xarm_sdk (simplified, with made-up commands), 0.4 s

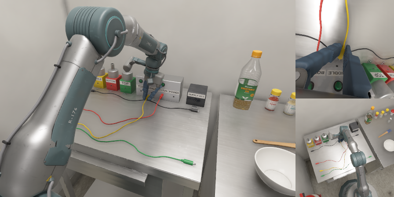R 640 -221 36, 8 18 -98, 32 93 19, 10. Base. Camera -136 -248 481, 86 2 -50, 2 -100 0
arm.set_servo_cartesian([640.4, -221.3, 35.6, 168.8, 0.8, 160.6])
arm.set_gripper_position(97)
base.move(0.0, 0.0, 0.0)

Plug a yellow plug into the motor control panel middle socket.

arm.set_servo_cartesian([653.0, -226.3, 36.0, 168.8, 1.0, 160.7])
arm.set_gripper_position(2)
base.move(0.1, 0.0, 0.0)
